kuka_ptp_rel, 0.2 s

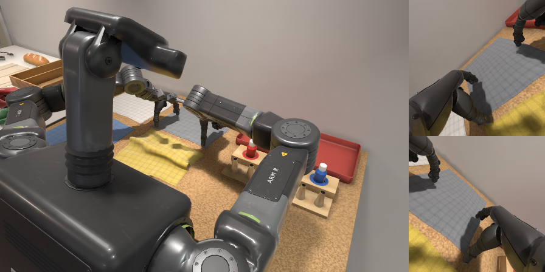R joints 109 3 -94 81 55 -75 79, 611 103 834, 10 1 -100, 99 10 10, 95, tips 15 -10 123, 24 98 125, 6 101 125, -10 40 66, -21 39 60. L joints 93 62 -73 104 61 -64 39, 610 296 835, 9 -1 -100, -99 11 -10, 89, tips 15 4 124, 24 -98 125, 6 -102 125, -10 -40 66, -22 -39 60. Torso joints 138. Base. Camera -100 -305 1380, 71 43 -56, 54 -84 3

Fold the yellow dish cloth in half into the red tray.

R: PTP_REL {A1 2.07, A2 0.18, A3 1.49, A4 1.06, A5 2.52, A6 -2.19, A7 -0.67}
R: GRIP(71.7)
R: SET_thumb({thumb_x 0.0, thumb_y 4.6, thumb_z -0.3})
R: SET_index({index_x -0.1, index_y -8.0, index_z 0.2})
R: SET_middle({middle_x 0.0, middle_y -6.9, middle_z 0.0})
L: PTP_REL {A1 3.46, A2 0.69, A3 -0.48, A4 0.97, A5 3.13, A6 -2.73, A7 -0.28}
L: GRIP(77.2)
L: SET_index({index_x -0.1, index_y 8.0, index_z 0.3})
L: SET_middle({middle_x 0.0, middle_y 8.0, middle_z -0.5})
